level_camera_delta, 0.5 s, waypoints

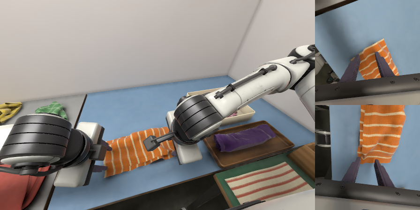R 57 391 212, -4 95 31, -23 -31 92, 44. L -177 391 167, -4 95 30, 4 -30 95, 48. Base. Head -15 42. Camera 435, 0 67 74, 100 0 0

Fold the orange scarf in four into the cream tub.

R499493500496511504465 L500493504496509501503 B500500500 E500500
